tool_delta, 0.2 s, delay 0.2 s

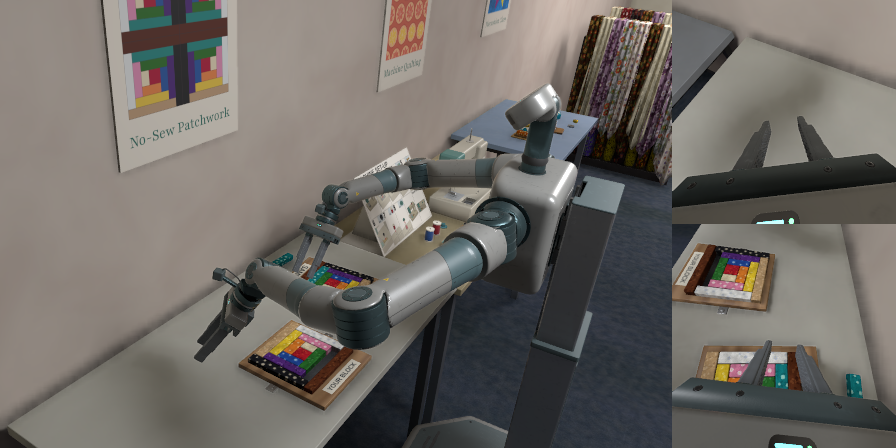R -34 1011 1626, -34 79 -50, -83 0 56, 45. L -263 974 1185, -57 82 -4, -7 0 100, 50. Base. Camera 1106, 3 46 89, 100 -7 0

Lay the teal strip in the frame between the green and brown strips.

R439599458498501502500 L500500500 B500500500
